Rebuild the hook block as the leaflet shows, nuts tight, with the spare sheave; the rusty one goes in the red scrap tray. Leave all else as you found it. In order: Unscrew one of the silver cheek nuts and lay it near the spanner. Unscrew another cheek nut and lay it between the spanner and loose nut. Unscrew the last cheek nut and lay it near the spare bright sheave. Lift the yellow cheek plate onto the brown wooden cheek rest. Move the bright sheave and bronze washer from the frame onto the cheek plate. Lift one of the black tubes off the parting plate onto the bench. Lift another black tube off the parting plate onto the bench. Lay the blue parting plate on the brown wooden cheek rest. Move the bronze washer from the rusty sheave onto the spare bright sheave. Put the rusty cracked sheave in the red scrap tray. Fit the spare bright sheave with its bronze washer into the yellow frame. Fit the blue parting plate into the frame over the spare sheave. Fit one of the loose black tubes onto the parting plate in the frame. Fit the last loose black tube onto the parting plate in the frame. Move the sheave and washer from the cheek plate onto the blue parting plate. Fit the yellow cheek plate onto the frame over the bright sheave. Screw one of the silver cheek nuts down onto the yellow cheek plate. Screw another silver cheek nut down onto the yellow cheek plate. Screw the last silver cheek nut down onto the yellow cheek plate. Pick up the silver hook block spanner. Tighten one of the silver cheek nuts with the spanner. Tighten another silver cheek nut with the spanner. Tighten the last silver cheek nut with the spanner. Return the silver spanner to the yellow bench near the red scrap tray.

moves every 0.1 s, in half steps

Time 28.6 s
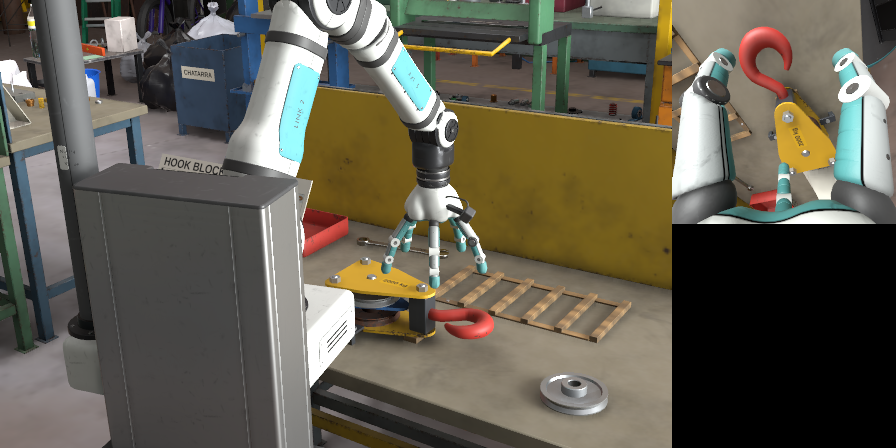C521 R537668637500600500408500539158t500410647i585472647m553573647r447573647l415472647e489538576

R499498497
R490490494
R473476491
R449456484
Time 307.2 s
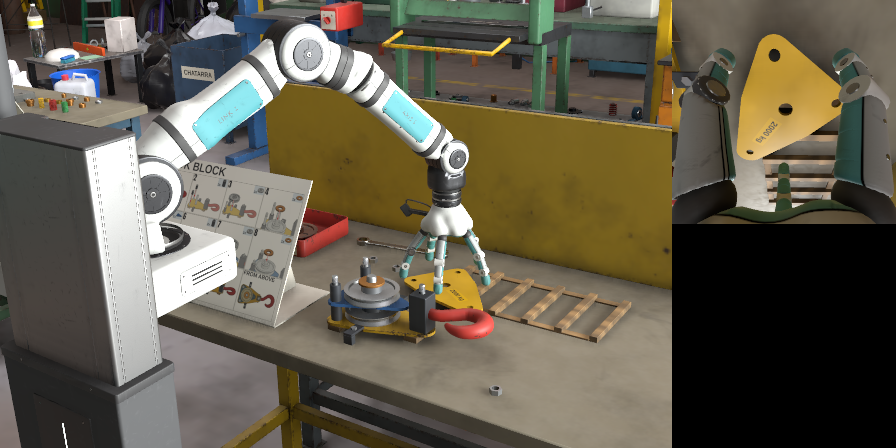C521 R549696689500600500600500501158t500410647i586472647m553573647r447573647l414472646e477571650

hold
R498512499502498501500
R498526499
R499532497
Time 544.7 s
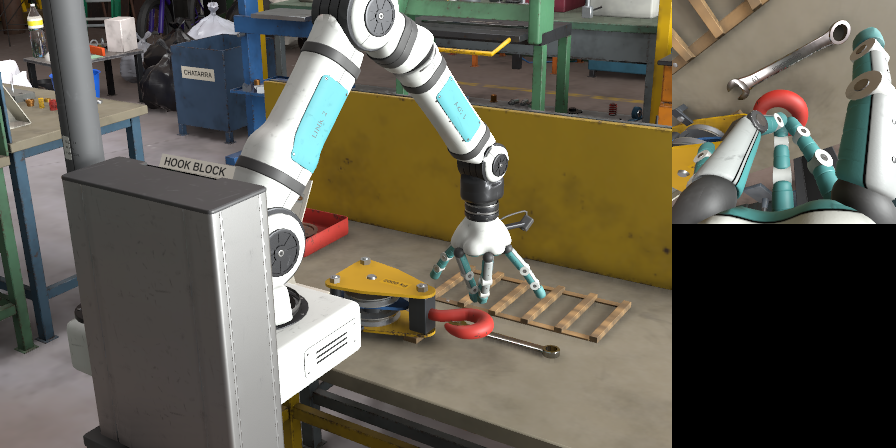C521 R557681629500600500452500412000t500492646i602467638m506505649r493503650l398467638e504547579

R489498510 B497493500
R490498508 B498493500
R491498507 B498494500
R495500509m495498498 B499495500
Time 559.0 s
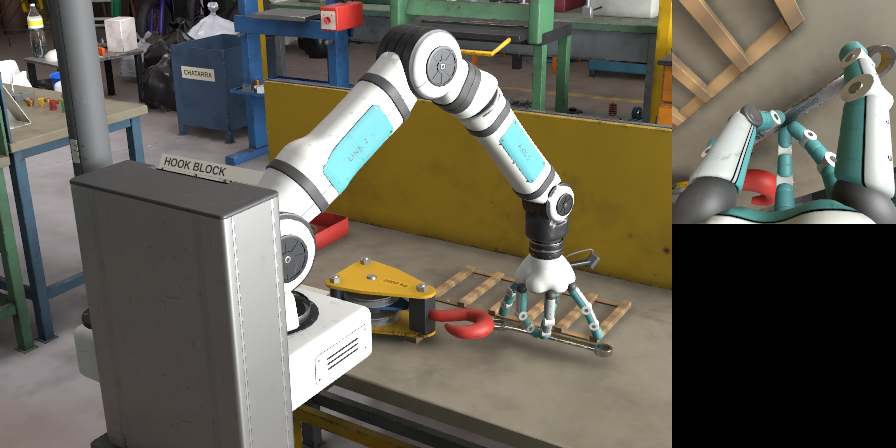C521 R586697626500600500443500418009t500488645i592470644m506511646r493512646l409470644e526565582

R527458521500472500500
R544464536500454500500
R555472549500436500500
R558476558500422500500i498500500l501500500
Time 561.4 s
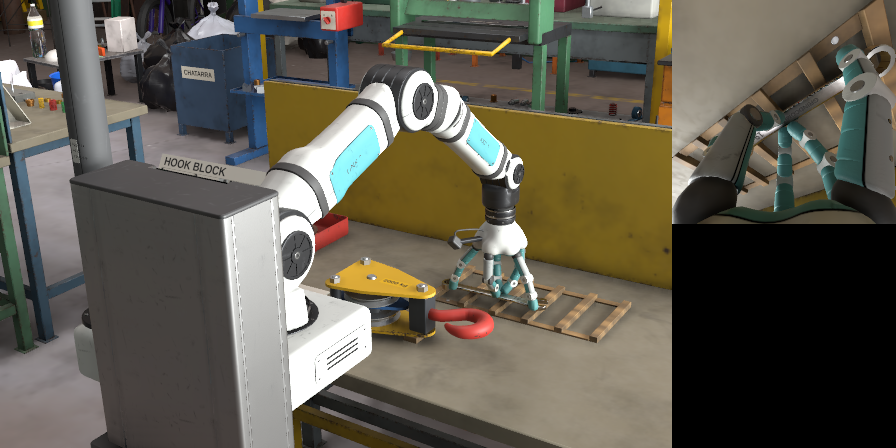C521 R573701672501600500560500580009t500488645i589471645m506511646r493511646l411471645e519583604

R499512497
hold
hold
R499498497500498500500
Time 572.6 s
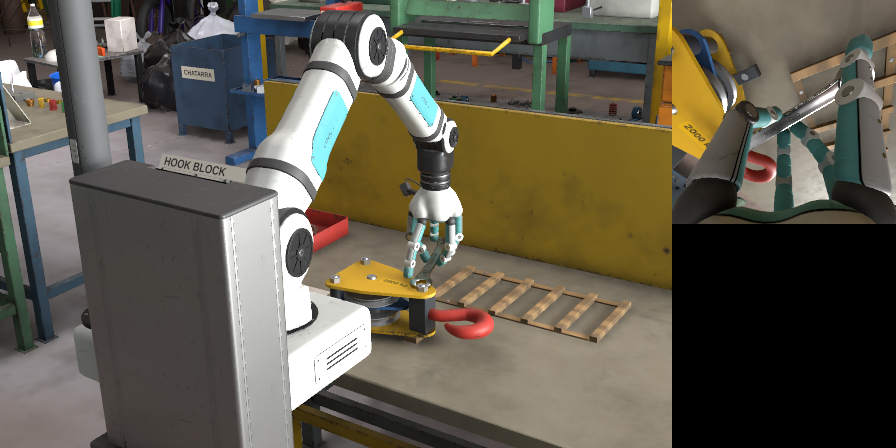C521 R541681674500600500594500465016t500482647i598469642m509512647r491512646l410471645e501561599

R476498502500478500500
R474496501502478501500
R475496499502478501500
R475496499500478500500t500519488m499487494r500486493
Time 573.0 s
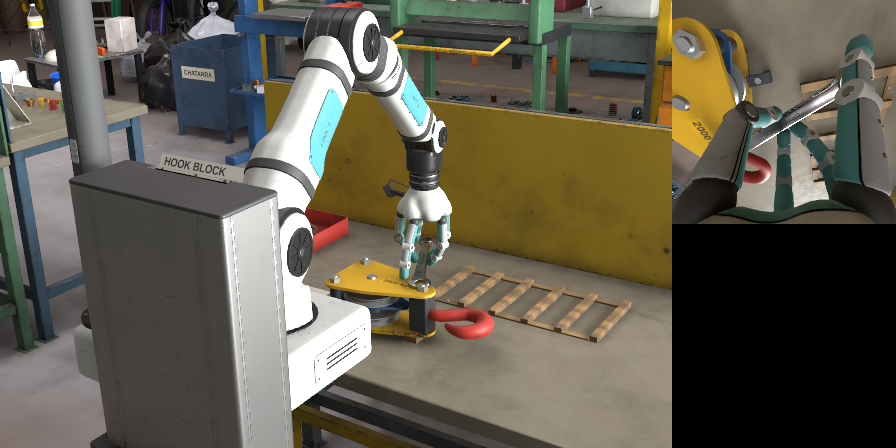C521 R535681674500600500598500481016t500482647i598469642m510512647r491512646l410471645e498560599

R476498497500478500500
R479498497500480500500
R483496494500484500500
R492496493500490500500
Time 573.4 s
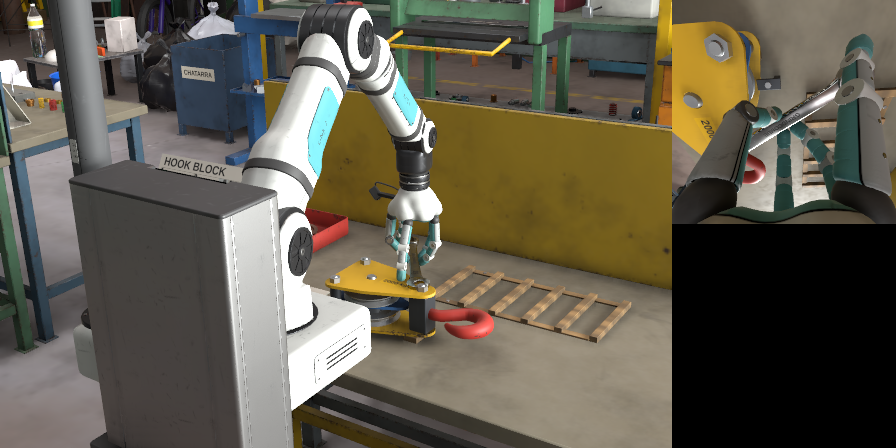C521 R531681674500600500600500495016t500482646i598469642m510512647r491512646l410471645e496559599

R501498491
R503498490500498500500
R502496489
R502496489
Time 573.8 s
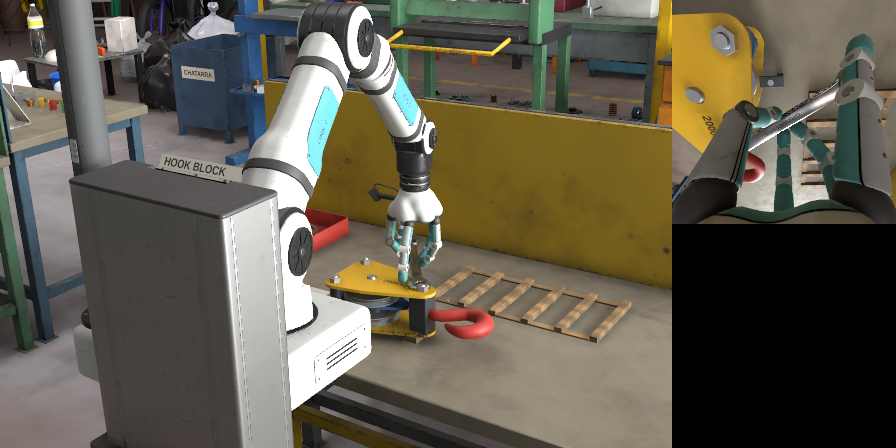C521 R531681673500600500600500496016t500482646i598469642m510512647r491512646l410471645e496558598

R503496488500498500500
R503498488
R503498490
R501496494
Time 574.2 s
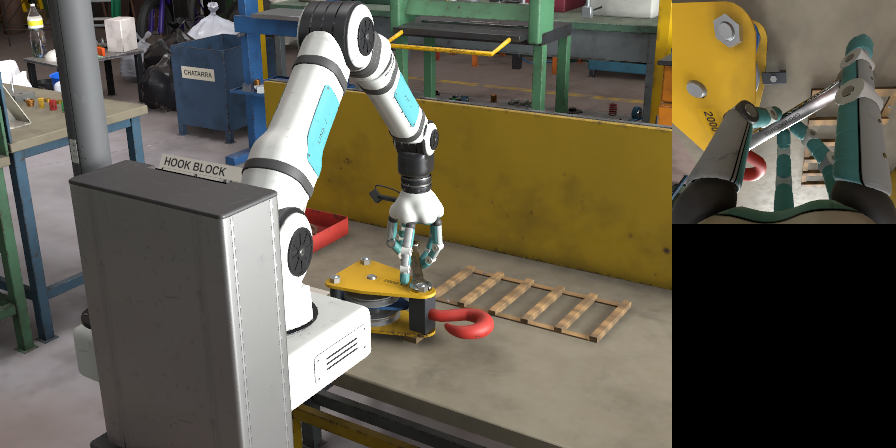C521 R532682671500600500600500497016t500482646i598469642m510512647r491512646l410471645e496557598

hold
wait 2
Rt500517490m499489495l493497496
Ri503499498
Ri498500501
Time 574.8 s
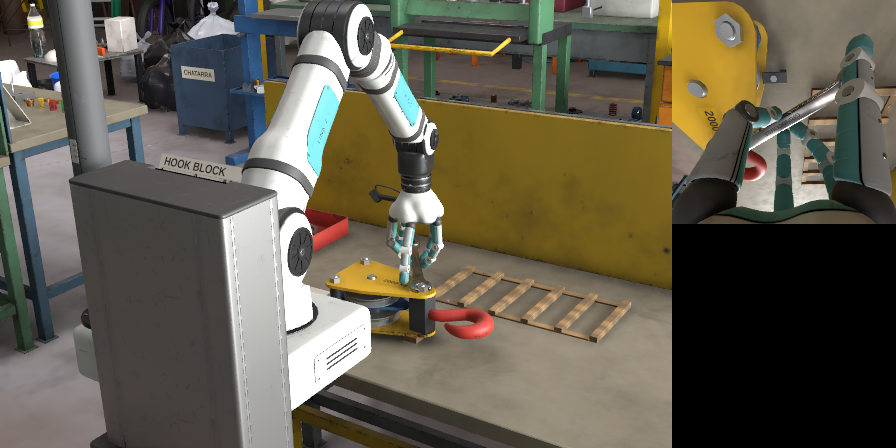C521 R532681671500600500600500497016t500482646i598469641m509512647r491512646l406470642e496557597

Rl496499498
Ri495501503
Ri494502503
hold
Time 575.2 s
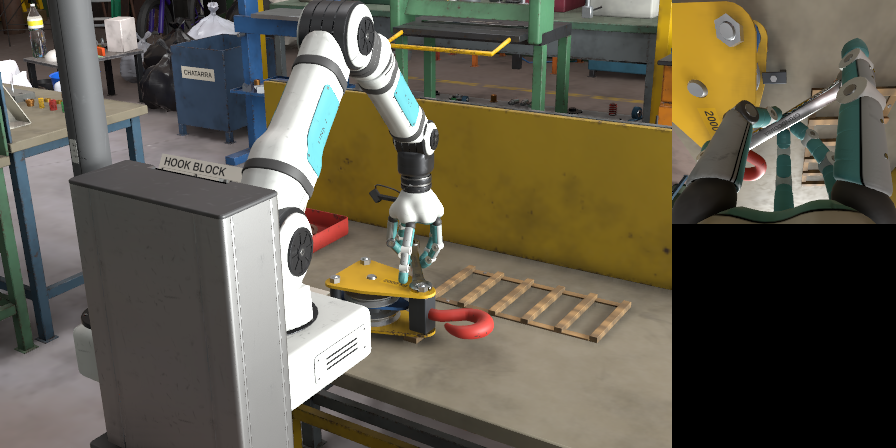C521 R532681671500600500600500497016t500482646i593470644m509512647r491512646l402468640e496557597

Ri496501502m500489495
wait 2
Ri503499498
Ri491503504
hold
Ri490503504
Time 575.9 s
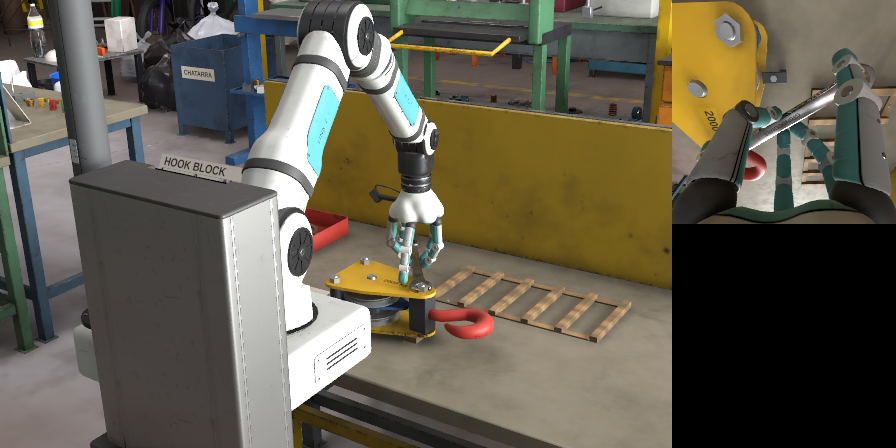C521 R532681671500600500600500497016t500482646i584473648m510512647r491512646l402468640e496557597

Ri494502502
Ri495502501
Ri495502501
Ri495502501
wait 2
Ri500500499
Ri495502501
hold
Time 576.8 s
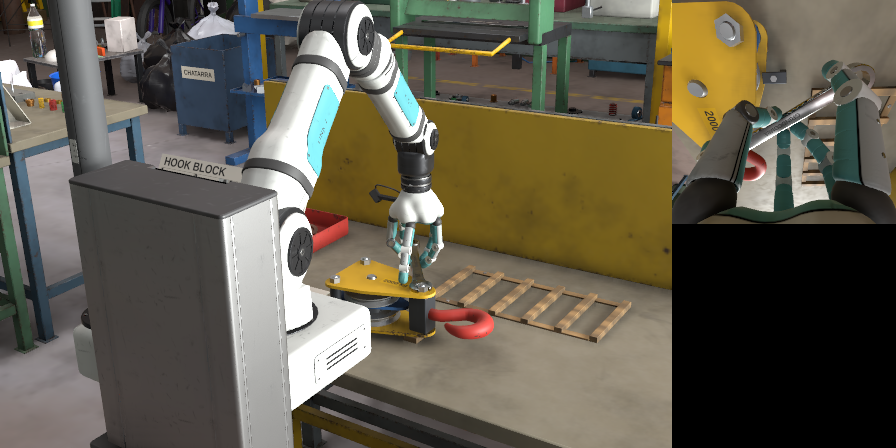C521 R532681671500600500600500497016t500482646i573476651m510512647r491512646l402468640e496557597

Ri494502501
hold
Ri497501500
Ri497501500
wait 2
R509498496500514500500i494502499
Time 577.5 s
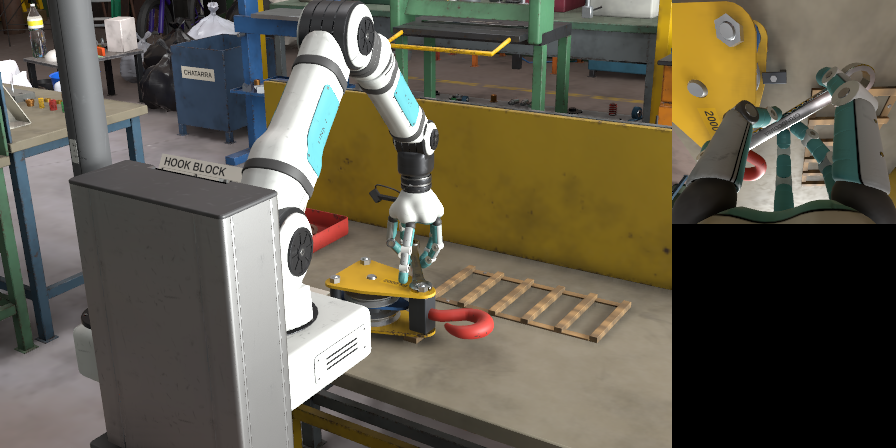C521 R532681671500600500600500497016t500482646i566479651m510512647r491512646l402468640e496557597

R518496497500530500500
R521496496502536501500i494502499
R524496496502534501500i494507499
R528496496501530498500i495513500m498492496
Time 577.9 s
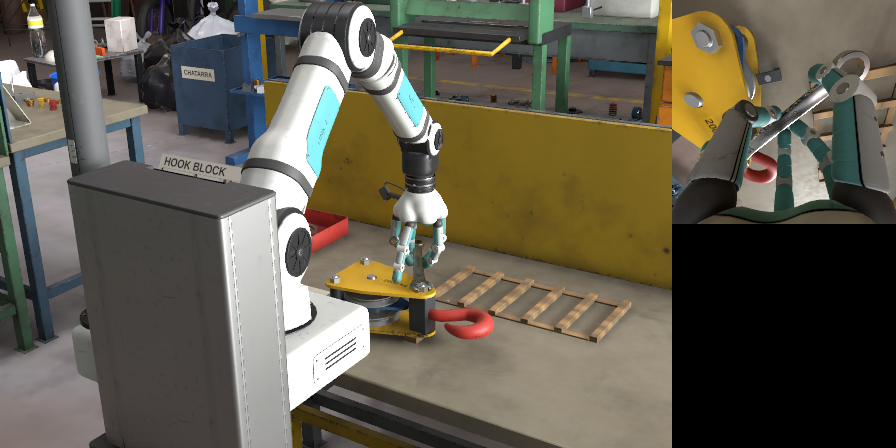C521 R534681671499600500597501476016t500481647i560469649m511509646r492512646l402468640e498558598

R533496496501528498500i496515500m498491496
R535496493501528498500
R536494491501528498500
R536494491501526498500
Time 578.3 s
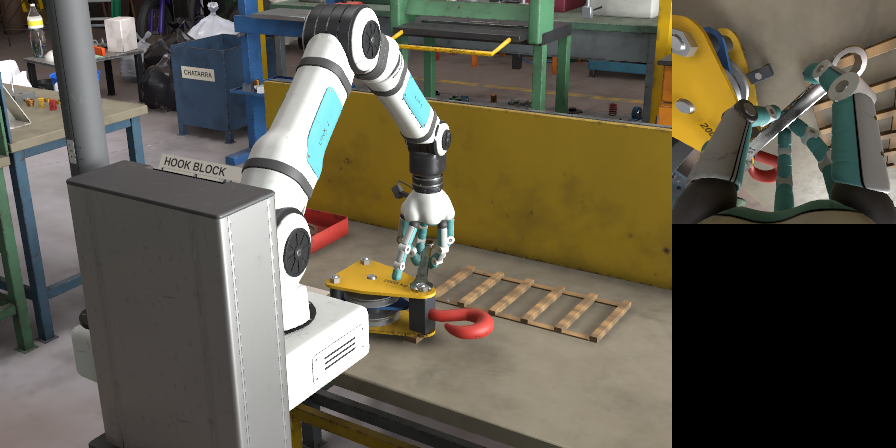C521 R537681670499600500592501461016t500480647i558468648m511508646r492512646l402468640e500559597

R531496491501524498500
R530494492
R527494493500514496500
hold
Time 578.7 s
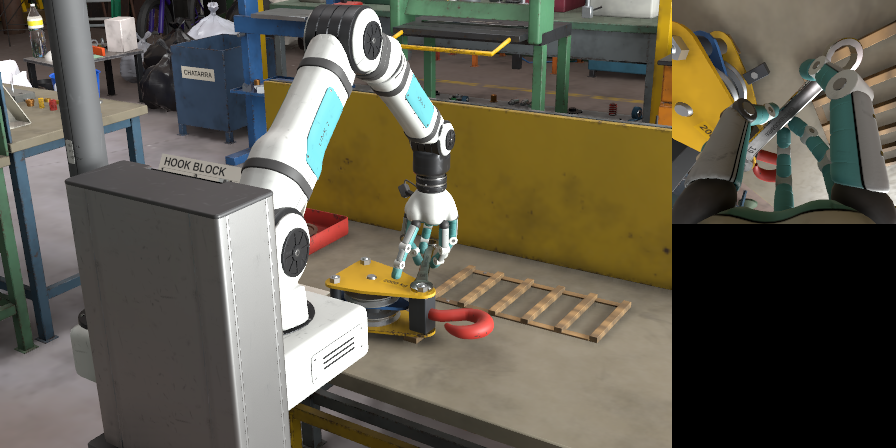C521 R538681670498600500589501455016t500477648i556461647m511505645r493510644l402468640e500559597

hold
R522496494502504497500
R518498497502496497500i500518502
R515498498502492497500i500514502
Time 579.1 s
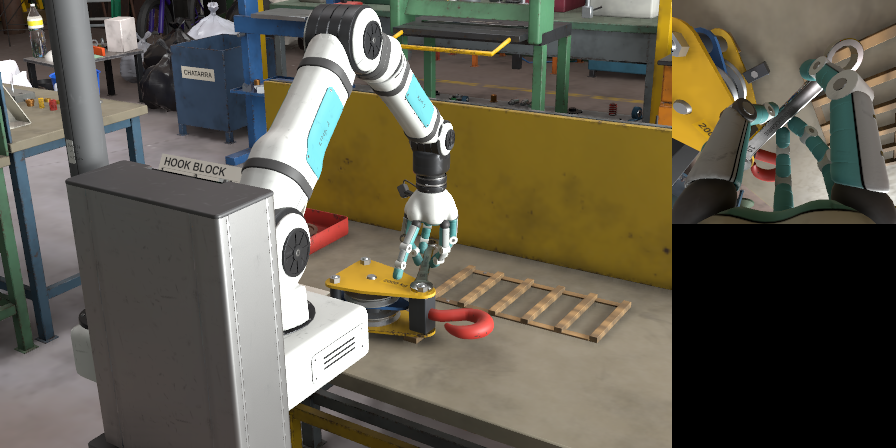C521 R538681670499600500591501459016t500476648i557463648m511505645r492508644l402468640e500559597

R510498499501490498500
R505496499501490498500
R504498498502488497500
R501498498502486497500
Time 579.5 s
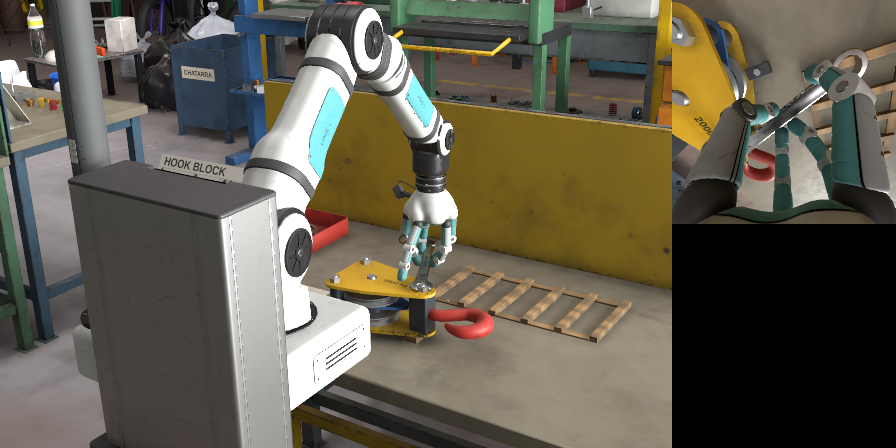C521 R538681670499600500595501470015t500477648i558469649m510506645r491508644l402468640e500558597

R497498498499486497500i499508501m499494497
R494498499498486499500i499507500
R492498498500486500500i499506500m500491496r501490495
Rt500520489i499505500
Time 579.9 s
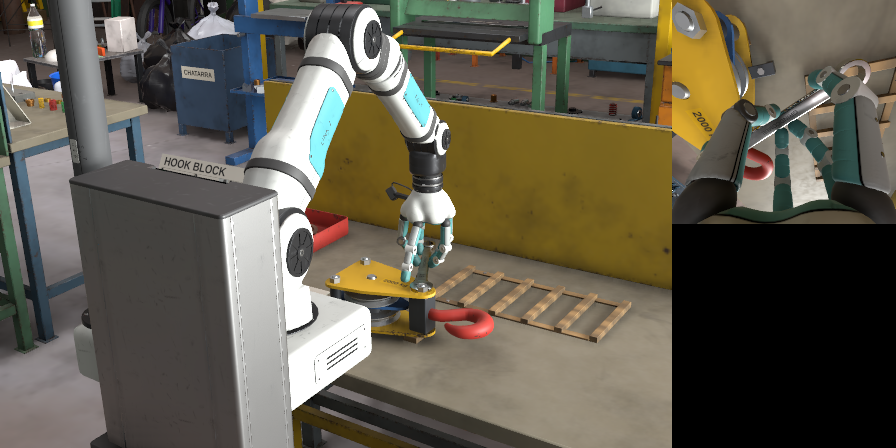C521 R537682670500600500598500481015t500479648i558476649m509509646r490509644l402468640e499558598

hold
R499498497500498500500
hold
R499496497
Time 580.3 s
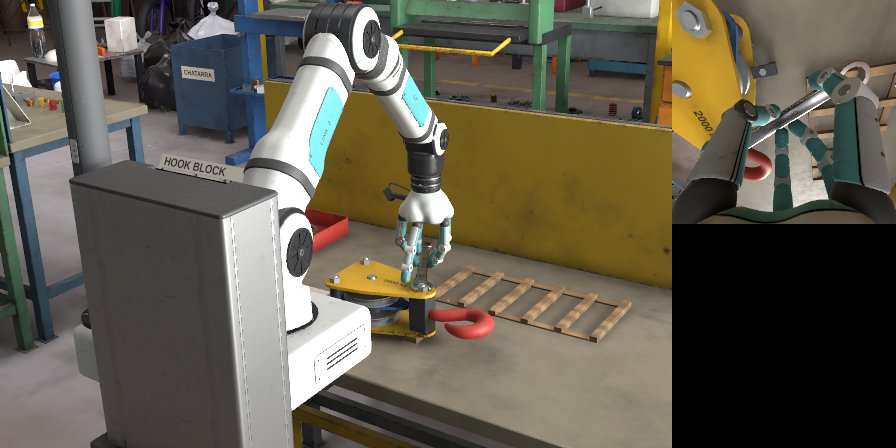C521 R536682670500600500598500483016t500479648i558477649m510509646r490509645l402468640e499558598

R499496497
Ri510497500
R499498497502502501500i513496499
Ri517495497
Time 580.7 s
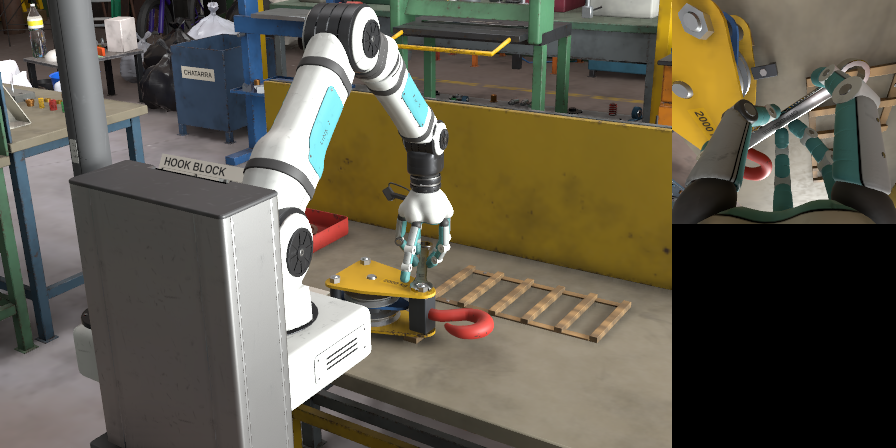C521 R536682670500600500598500482016t500479648i565474649m510509646r490509645l402468640e498558597

Ri517495496
Ri510497498
Ri503500501
Ri496503503
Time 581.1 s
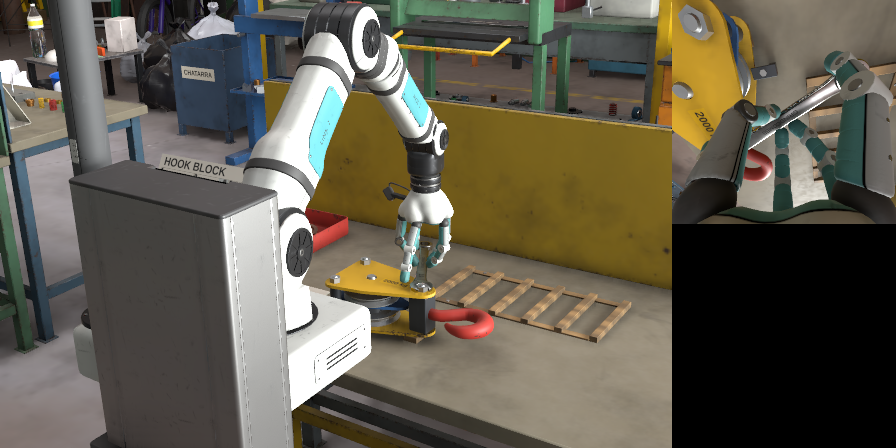C521 R536681670500600500598500482016t500479648i578469647m510509646r490509645l402468640e498558597

hold
hold
hold
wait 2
R500496500
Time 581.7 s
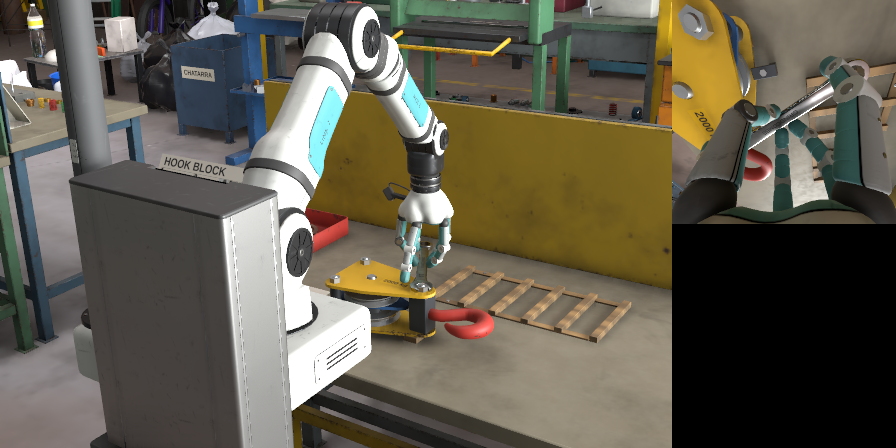C521 R536681671500600500598500482016t500479648i573471649m510509646r490509645l402468640e498558597

R500496504
R499498506
R498498511
R499496513
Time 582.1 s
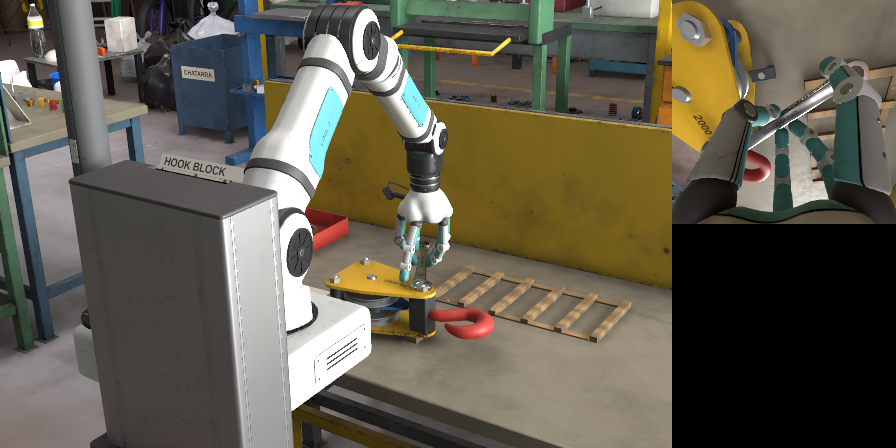C521 R536682672500600500598500482016t500479648i573471650m509509646r490509645l402468640e498559598

R498494515
R498492515
R499492513
R499488509
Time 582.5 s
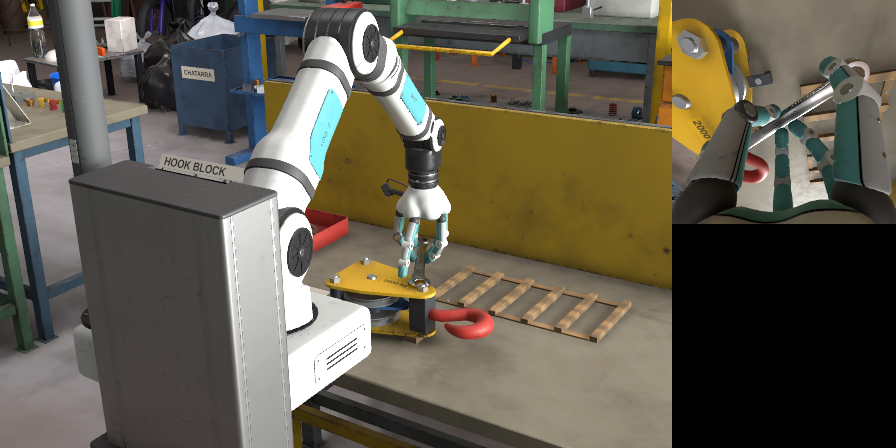C521 R535681675500600500598500482014t500481647i573472650m510508646r490509645l402468640e498560600

R500486504
R501490498i504498499
Rt500516491
Rm499489494r502487493
Rt500515491
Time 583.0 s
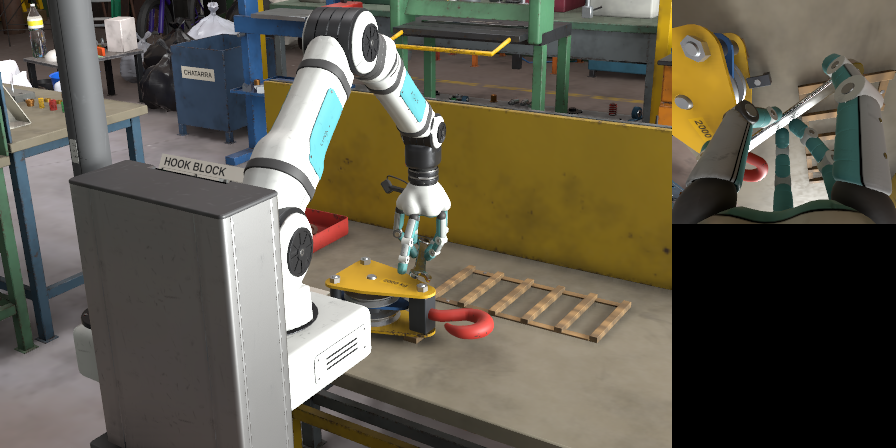C521 R535680676500600500598501482014t500482646i577471649m510509646r490510646l402468640e498560600

Rt500515492
hold
R499494497
R501478498500498500500
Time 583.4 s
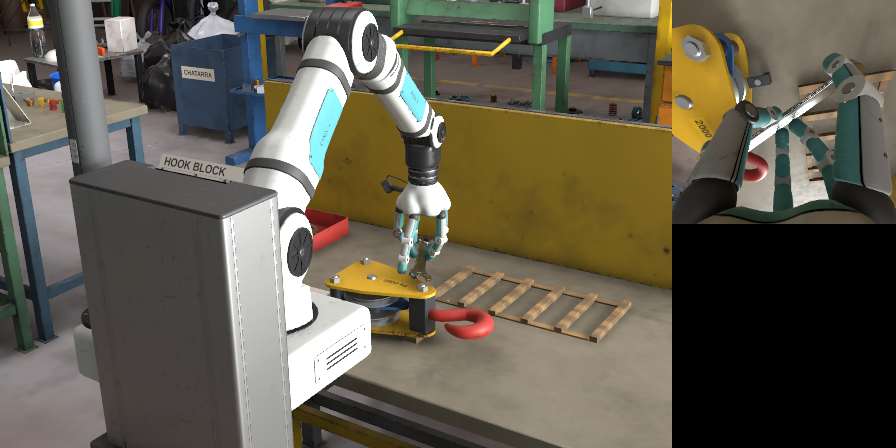C521 R535679676499600500598501482014t500482646i577471649m510509646r490510646l402468640e498560599

R504462498500496500500
R518460497500484500500
R535472496500468500500
R557496499500450500500
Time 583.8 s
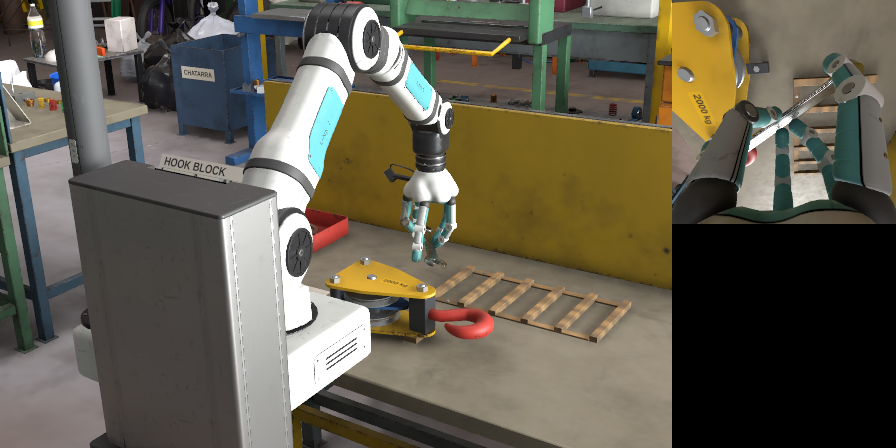C521 R541673676500600501600500499014t500482646i577471649m510509646r490510646l402468640e499558598

R570516500500436500500
R577534500500430500500
R577546500501428498500
R575558499501430498500
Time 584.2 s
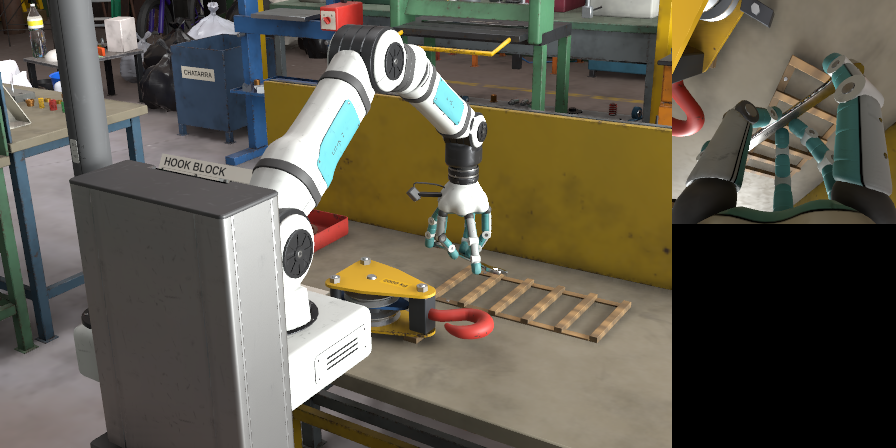C521 R555680676499600500590501543014t500482646i577471649m510509646r490510646l402468640e507567601

R571564498501434498500
R557566499500448500500
R540562499501462498500
R520552498501478498500
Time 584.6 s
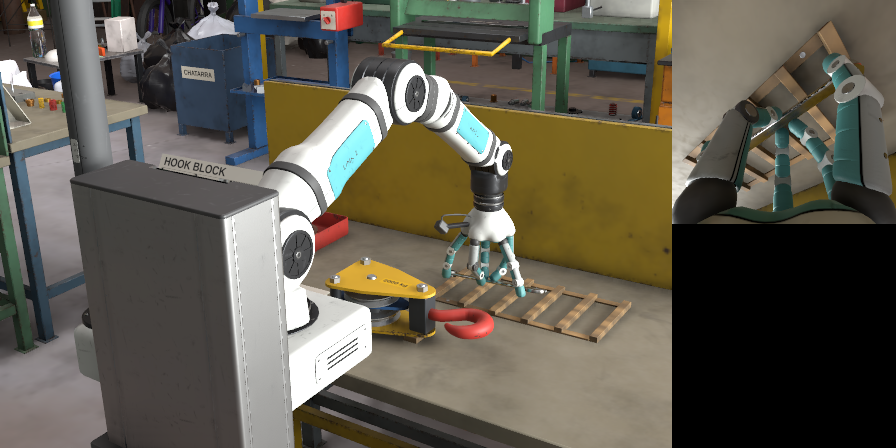C521 R568696677499600500565500576014t500482646i577471649m510509646r490510646l402468640e516581605

R507540497
R501528498
R501520498
R501510498
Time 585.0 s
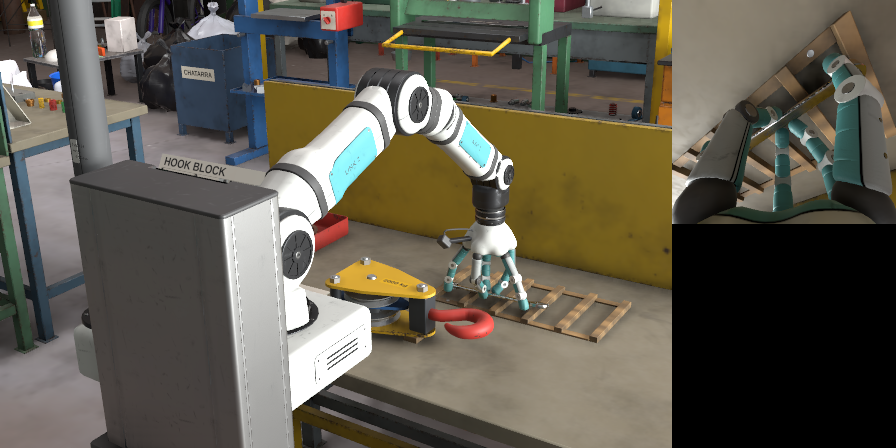C521 R569702677500600500564500577014t500482647i577471649m510509646r490510646l402468640e517585606

hold
hold
Rt500508496m499495497r501493496
Rt500501500m500500501r500500501
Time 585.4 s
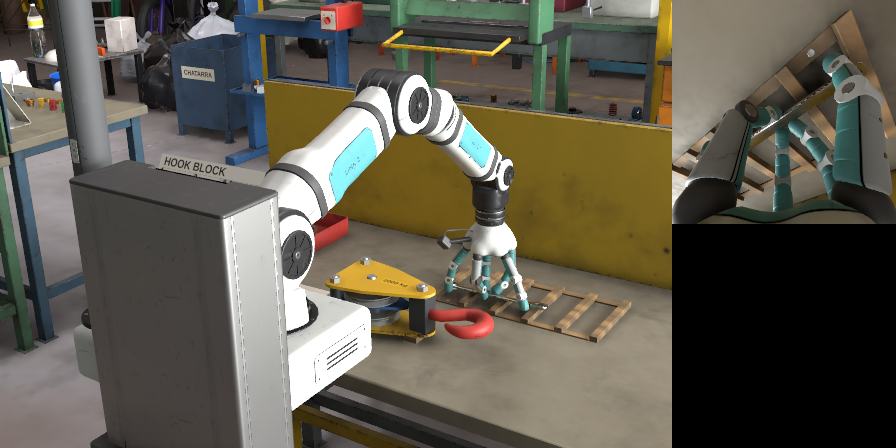C521 R569702677500600500564500577015t500481647i577471649m510509646r490510646l402468640e517586606

Rt500499500m500501500r500501500
Rm501501500r499501500
Rt500500499m501502500r499501500
Rt500499499i502500499m502502500r498502500l499500499
Rt500495500i512498496m505508501r497506501l495498497
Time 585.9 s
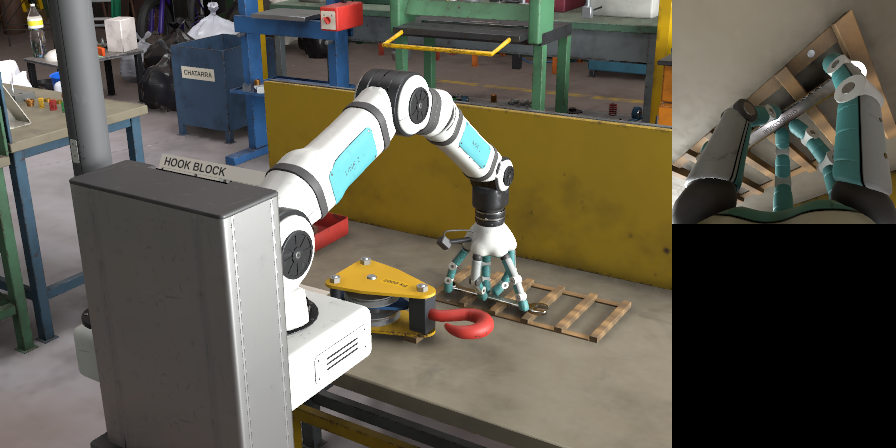C521 R569702677500600500564500577018t500480647i577470649m511510646r489511646l402468640e517586606

Rt500492500i518497493m507512501r496508501l491497493
R499498497t500495500i524495488m504509501l489496492
Rt500499499i516497492m501505500r498505500l491497493
Rt500502500i516497490l494498495
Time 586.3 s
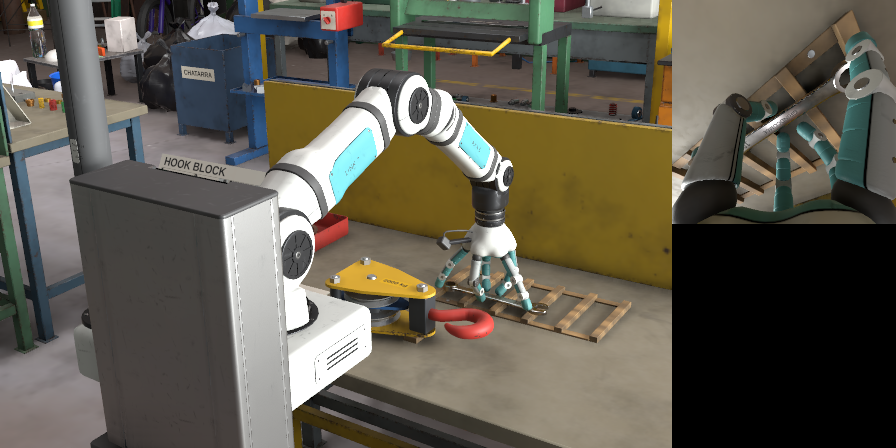C521 R568702677500600500564500577034t500473647i597467640m516520647r486518647l393465634e517586606

Ri512498491l496499497
hold
Ri504499496
Ri502499498
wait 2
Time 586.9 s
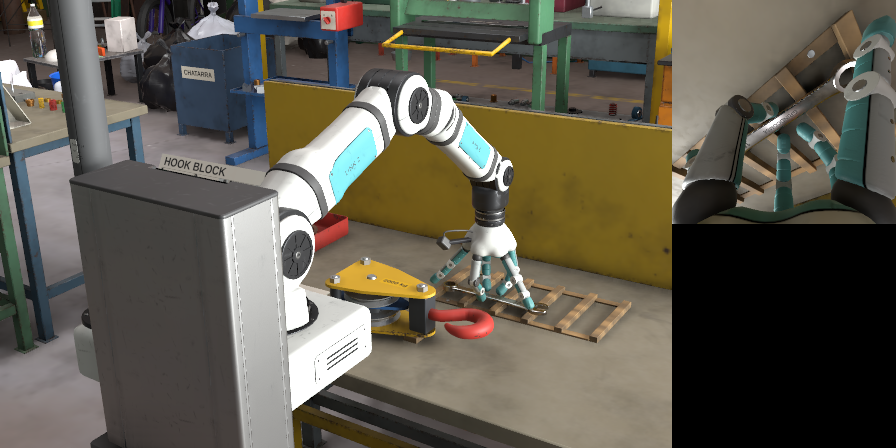C521 R569702677500600500564500577034t500475647i608465633m515520646r485520646l387464629e517586606

R498504496500494500500i504499496
R497508493500488500500
R497506493500490500500
hold
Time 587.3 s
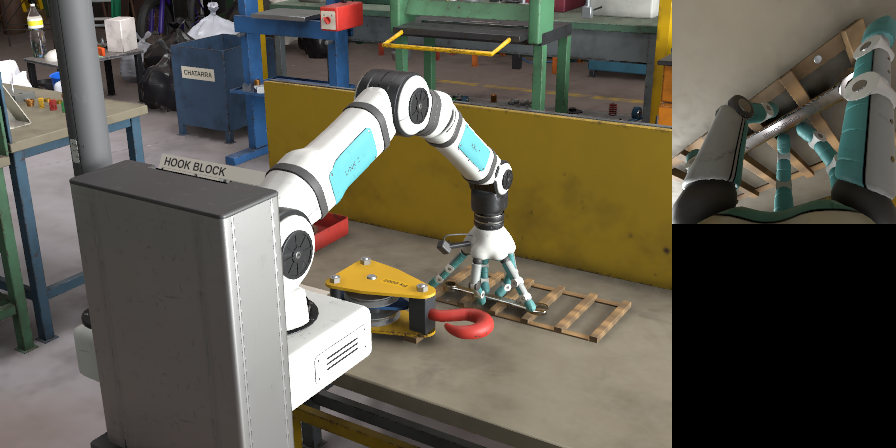C521 R568704676500600500559500581034t500475647i609465633m515520646r485520646l387464629e517586606

hold
Rt500502500m499499500r501499500
Rt500505500m497497500r503497500
Rt500505500
Rt500505500m497497500r503497500
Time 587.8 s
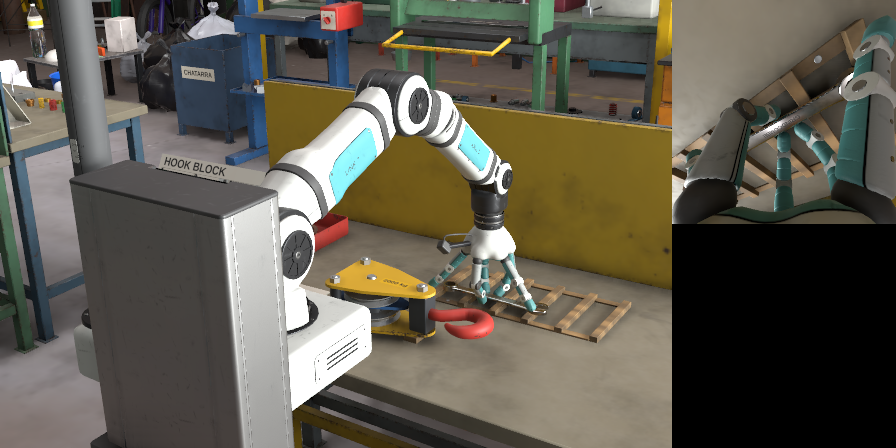C521 R568704676500600500559500581026t500480647i609465633m513518646r487518646l387464629e517586606

Rt500505500m498496500r502496500
Rt500505500m498496500r502496500
Rm498496500r502496500
Rt500503498m499498499r501498499
R501498498t500509495i502499498m496495496r504495496l502500502
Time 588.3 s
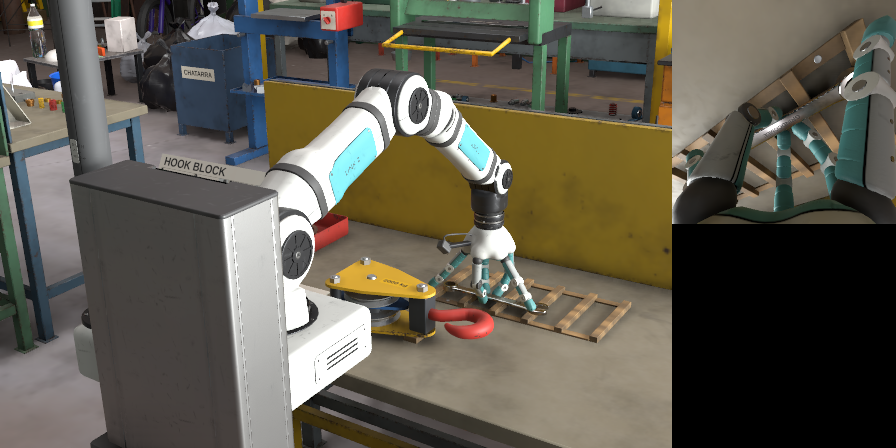C521 R568704676500600500559500581021t500483648i609465633m511515647r489515647l387464629e517586606

Rt500514492i499500501m494491494r506491494l505501505
Rt500515491i496501503m493490493r507490493l506502506
Rt500514492i495502504r506490494l507502506
Ri494502504m494489494l506502505
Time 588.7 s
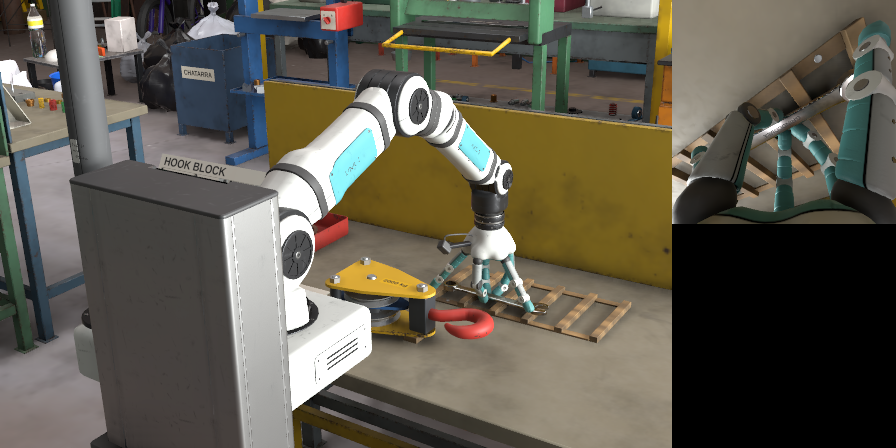C521 R568704676500600500559500581018t500485646i605466636m509515646r490515646l393465635e517586607

Ri494502504m495489494l506502505
Ri494502504
Ri493502504r505489494l504501503
hold
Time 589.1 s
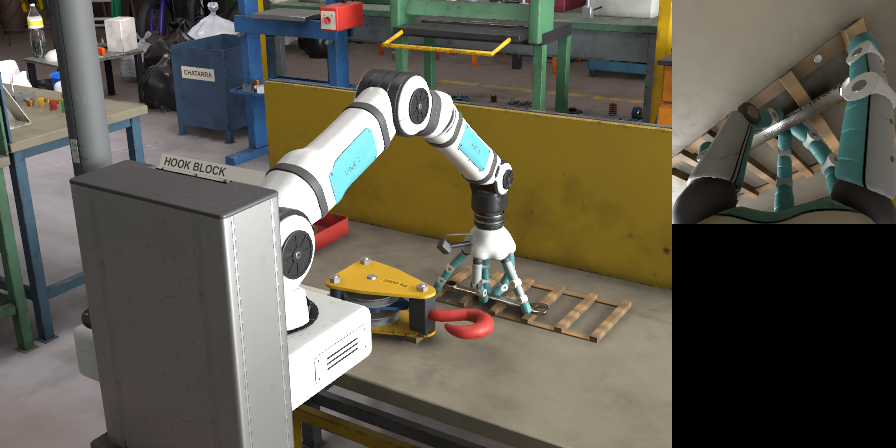C521 R568704676500600500559500581018t500485646i598468641m509515646r490515646l399467639e517586607

Ri495502503
Ri495502503m496489494
hold
hold
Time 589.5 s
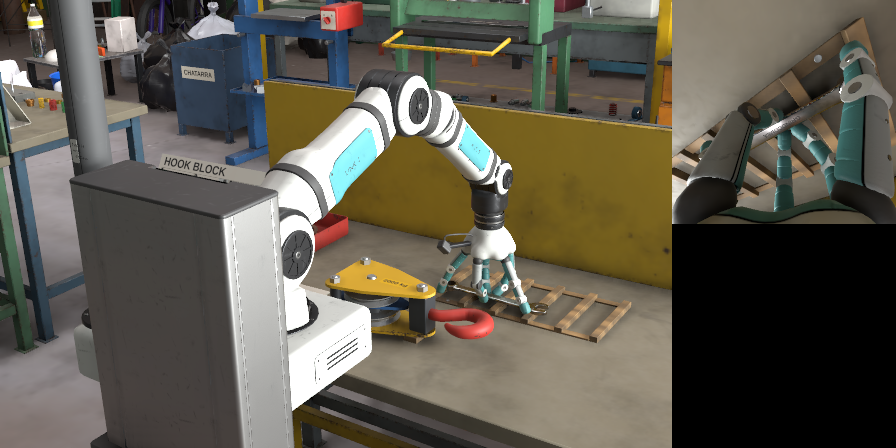C521 R568704676500600500559500581018t500485646i592470644m510515646r490515646l400467640e517586607

R499478497t500515491m495487493r506488493
R499458497t500516491r506487493
R499444497
R498440496500498500500
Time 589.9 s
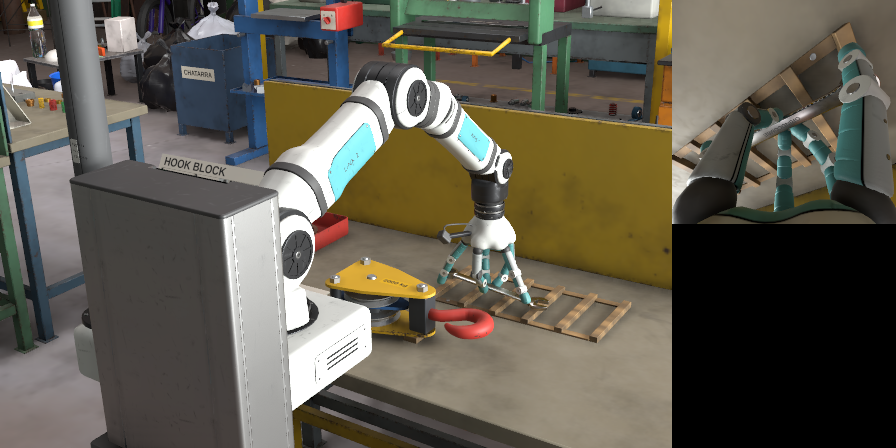C521 R568697676500600500559500581018t500484646i591471645m510514646r491515646l400467640e516582605

R488432488500488500500
R474428477500474500500
R455430462500456500500
R444436450500442500500
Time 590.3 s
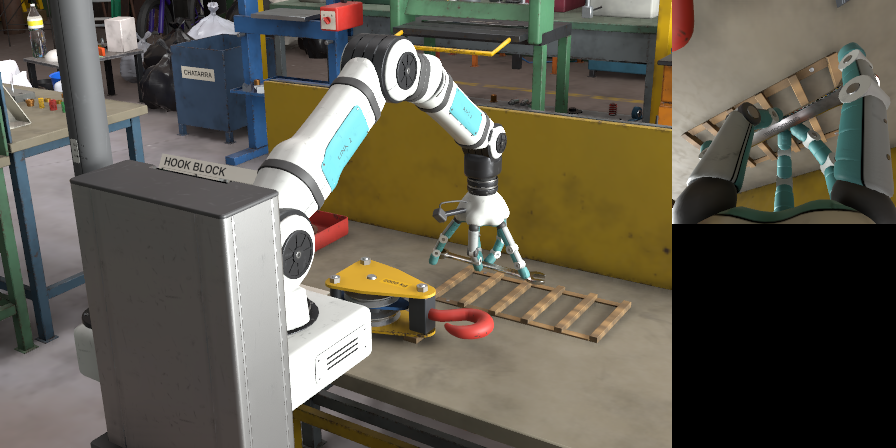C521 R563683672500600500543500590017t500484647i591471645m510514645r491514646l400467640e511568599

R436444443498434499500
R433454441498430499500
R429462439499430502500
R429466439499430502500t500517490r504487493
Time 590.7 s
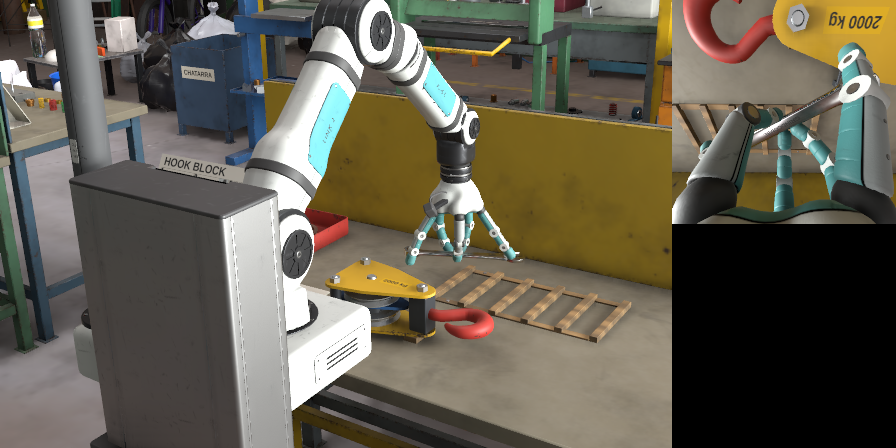C521 R548673660500600501493499600017t500484647i591471645m510514645r491514646l400467640e501552589

R429470439500428500500
R429474439498428499500
R429478439497428501500
R429482439499426502500
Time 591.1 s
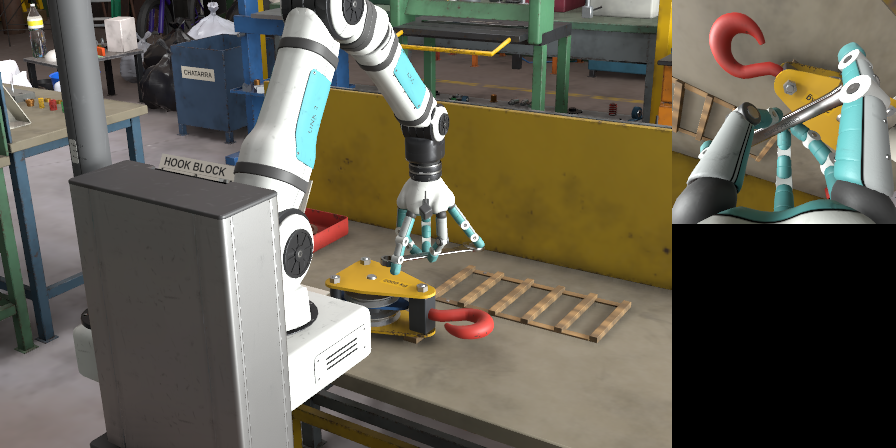C521 R533668647501600500443500582017t500484647i591471645m510514645r490514646l400467640e491542578

R429486439499426502500
R428490438500428500500m496488494
R428494438500428500500
R429500439499426502500
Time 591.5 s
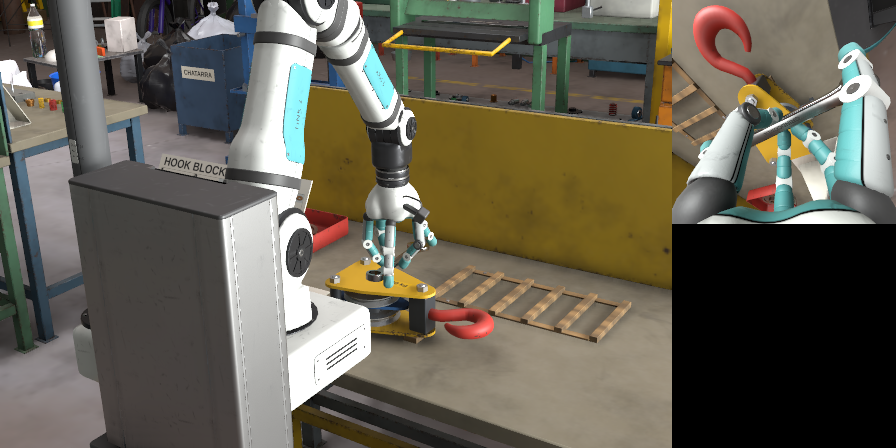C521 R517666634501600501408500540017t500484647i591471645m510514645r490514646l400467640e482535566

R431510440499426502500
R433520441500432500500
R444534450500444500500
R459544464500458500500
